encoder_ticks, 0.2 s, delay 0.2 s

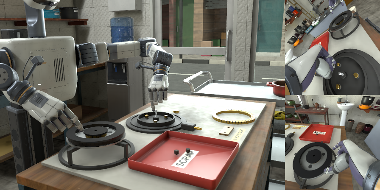R joints 99 72 -101 127 75 -40 72, 489 -159 133, -4 58 -82, 100 7 0, 54, tips 15 -1 125, 15 94 125, 7 44 74, -10 40 67, -21 39 59. L joints 104 78 -109 118 111 -44 -30, 466 247 86, 6 -10 -99, -50 86 -12, 0, tips 21 -44 81, 17 -48 125, 6 -44 74, -10 -40 66, -22 -38 59. Torso joints 644. Base. Camera 1190 -592 406, -67 71 -23, 73 68 -3
3177,2862,903,3496,2897,1596,2866,54,15,-1,125,15,94,125,7,44,74,-10,40,67,-21,39,59,3233,2935,808,3393,3306,1546,1708,0,21,-44,81,17,-48,125,6,-44,74,-10,-40,66,-22,-38,59,644,0,0,2048

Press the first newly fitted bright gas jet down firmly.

3177,2862,903,3496,2897,1596,2866,55,15,-1,125,15,95,126,7,44,74,-10,41,66,-21,39,59,3205,2917,805,3374,3310,1584,1687,0,21,-44,81,17,-49,125,6,-43,74,-10,-40,67,-22,-39,59,644,0,0,2048
